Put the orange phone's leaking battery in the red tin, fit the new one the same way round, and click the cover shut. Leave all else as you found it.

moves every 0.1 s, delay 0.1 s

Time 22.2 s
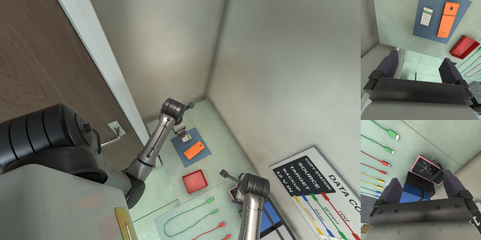C563 R561709270500600500538500593094e534652194 L490694337501600500555500416094e451662266 E564563

hold
R500500499 L501500500 B500500501
R501500497500501500500 L503500499500501500500 B500500503
R503500495 L506500498 B500500506
R504500493500502500500 L508500498500502500500 B500500510
R504500491500503500500 L510500497500503500500 B500500513
R504500489500503500500 L512500497500503500500 B500500515
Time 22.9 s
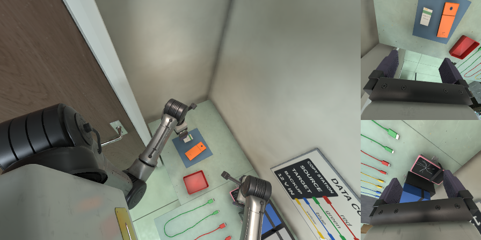C563 R563709267500600500540500592094e534653191 L494694336501600500552500415094e453662266 E564563

R506500487500503500500 L515500496500503500500 B500500517
R507500486500504500500 L517500495500504500500 B500500519
R506500485500505500500 L517500494500504500500 B500500521
R506500485500504500500 L517500493500504500500 B500500522
R506500484500504500500 L518500493500505500500 B500500523
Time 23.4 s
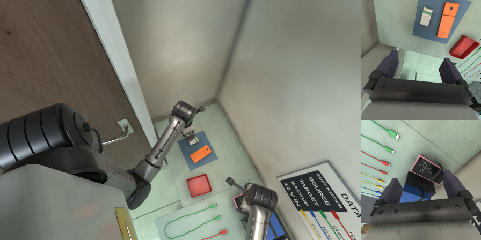C563 R566709259500600500547500588094e535654184 L502694333500600500546500411094e457662266 E564563

R506500483500505500500 L518500494500505500500 B500500523
R505501483500505500500 L517500493500504500500e505499502 B500500522
R505500484500504500500 L516500493500504500500 B500500521
R505500485500504500500 L515500493500504500500 B500500520
R504500487500504500500 L515500493500504499500 B500500518
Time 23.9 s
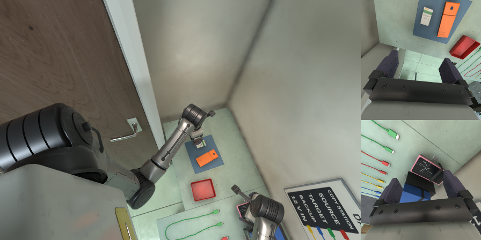C563 R569709251500600501554499584094e534655177 L512695329500600500538500408094e460661267 E564563

R503500488500503500500 L512500494500503500500 B500500516
R502500489500502500500 L510500495500503500500 B500500514
R502500492500502500500 L508500496 B500500512
R502500494 L506500497500502500500 B500500508
R501500496500501500500 B500500505
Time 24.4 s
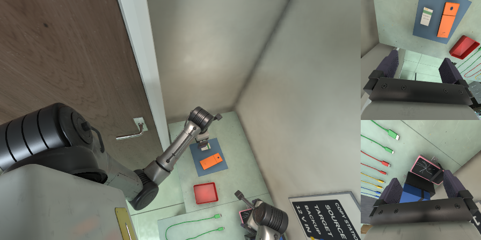C563 R571709246500600501558499582094e533656173 L517695327500600500534500406094e463661266 E564563

hold
L500500500
hold
hold
hold
R498498500502493504500 L507500494500502498500e497501501
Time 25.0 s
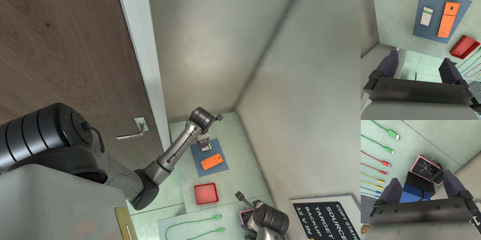C563 R571709245500600501558499581094e533656173 L517695327500600500533500406094e463661266 E564563

R496494500506485509500 L517500487501504495500e495501499
R494490500510475513500 L527500479501506491500e494501497
R492487499514468515500 L535500473501508488500e494500496
R491486499518464514500 L537500470501509487500e495500496
R492485499521464512500 L538500469501509487500e497500497
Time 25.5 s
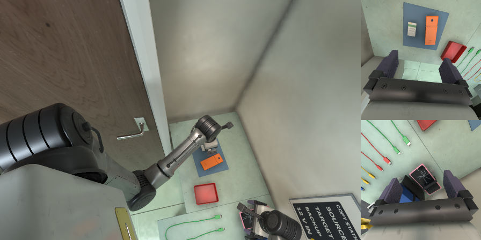C563 R567704245474596515514489598094e539653167 L532695315517599501521497402094e460661265 E564563

R492485499523464509500 L539500469501509487500e499500498
R493485499525465505500 L539500469501509487500e501500498
R495486498526466501500 L538500468501509487500e501500501
R495487498527466498500 L538499468501509487500e504499500
R496489498528466495500 L539499469501509486500e506499502
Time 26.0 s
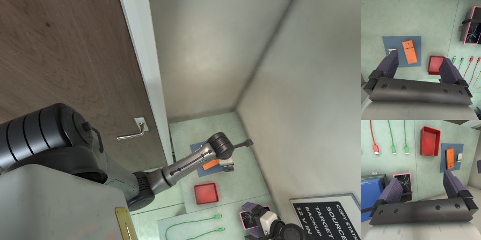C563 R563696244452582531456447572094e544650160 L553695299539592498504497400094e461661265 E564563

R496490497527467492500 L539499469500509486500e508499501
R496492496526468489500 L538499469501509487500e510499504
R496494497525469487500 L537499469501509487500e511498504
R497498498519475488500 L530499476501507490500e510498503
R497499499512482491500 L520499484500505493500e507499505
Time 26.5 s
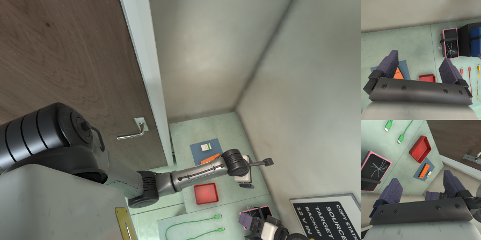C563 R562692243447576538420440508094e545648155 L572694283558581492488500401094e466660266 E564563

R498500500506491495500 L510499492500503496500e503500506
hold
R500500500 L500500500
hold
hold
Le498501508
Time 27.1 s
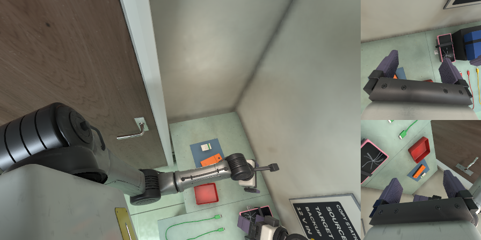C563 R561692243447576538418443499094e546648155 L575694281561579491485500401094e467660268 E564563

Le497501514
hold
hold
hold
hold
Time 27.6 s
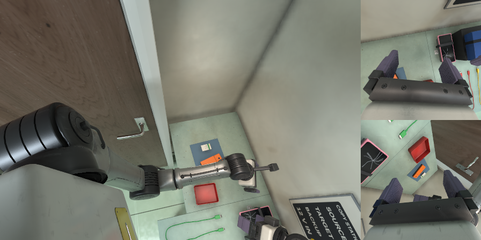C563 R561692243447576538418443499094e546648155 L575694281560579491485500401094e466660271 E564563

hold
B500500502
B501500512
B502500527
B502499542
B503498554
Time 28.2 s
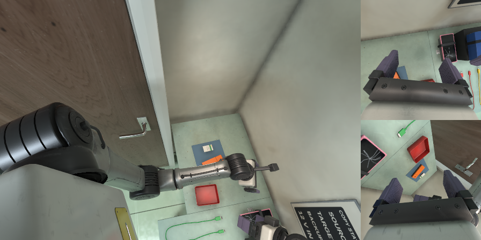C563 R561692243447576538418443499094e547648156 L575694281561579491485500401094e466660271 E564563

B504499564
B504499569
B504498571
B504498568
B503498561
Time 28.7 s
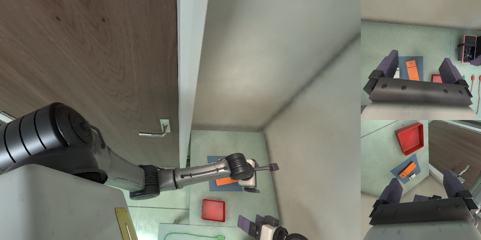C563 R561692243447576538418443499094e547648157 L575694281560579491485500401094e465660271 E564563

B503498552
B502499539
B501499525
hold
hold
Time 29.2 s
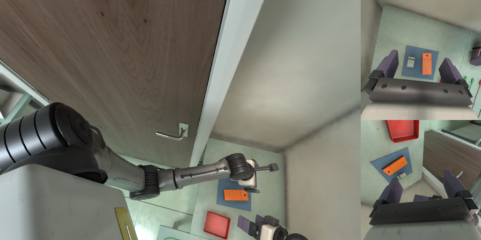C563 R561692243447576538418443499094e546648155 L575694281561579491485500401094e466660271 E564563

hold
hold
hold
E497500
E482501
E455502
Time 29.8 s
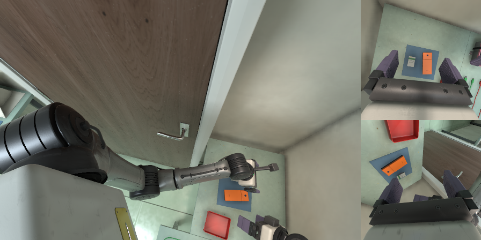C563 R561692243447576537418443498094e546648155 L575694282561579491486500401094e466660271 E564563

E422503
E391504
E368505
E355505
E353505
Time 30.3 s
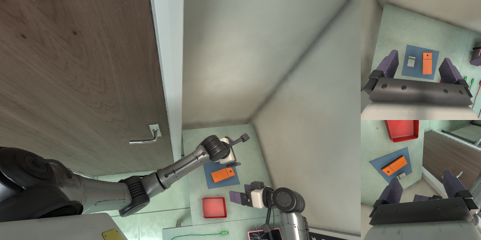C564 R550692273436576507428443459094e579647188 L544694313557579521535500406094e454660252 E535565

E363505
E384504
E415503
E450502
hold
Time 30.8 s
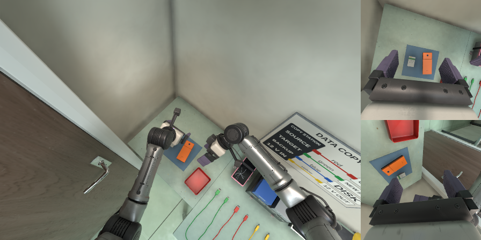C565 R518692298444576467467443424094e592647248 L489694326533579551584500446094e453660223 E498566

hold
hold
hold
hold
hold
R500500499505494502500 L501499503500504500500
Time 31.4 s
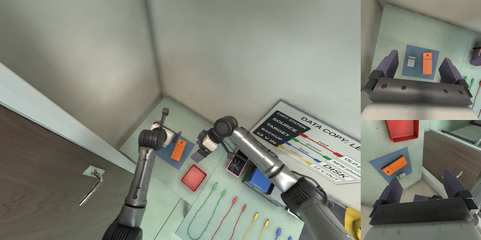C566 R515691299446576464471443423094e591647253 L484693326530579553587500450094e454660221 E495566

R500501498511486504500 L503497506500508501500
R500503498518477505500 L505494510499514501500
R500506497523470504500 L506494511499518501500
R499508498525466501500 L505493513499520502500
R499510498526466497500 L505493513499521502500
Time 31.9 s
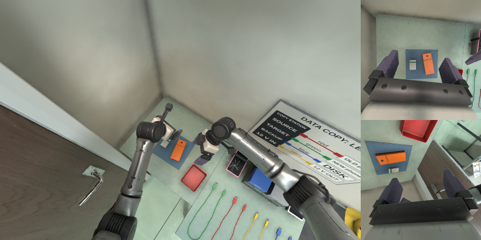C566 R515694298456584469514473405094e593645255 L487691331541581542570501429094e448657232 E495566

R500510501526466493500 L505492513499521502500
R499510502525467489500 L506492512499521501500
R497508505525468486500 L506493513499521501500
R496505508525469483500 L505493513499521502500
R494501510525471481500 L505493512499520502500
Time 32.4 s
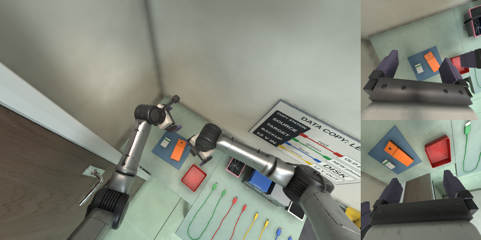C566 R514699300488599496568505427094e590642263 L490687338552583522537502407094e443650249 E495566

R491497512526473479500 L505492512499520502500
R486490514528476478500 L504492512499521502500
R483484516530481478500 L504492512499520501500
R484484514525488483500 L503494510499515501500
R488487510519495488500 L503497506499511501500
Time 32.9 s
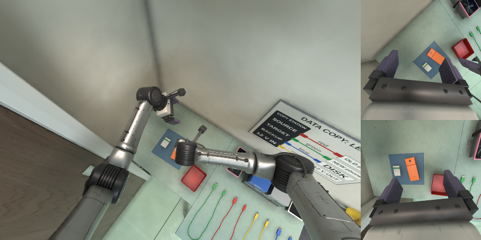C566 R506693307517587546593502462094e578639272 L492683344554584502503500400094e445638265 E495566

R495493505510499494500 L502499503
hold
R500500500500500500500 L500499500500500500500
hold
L500500500
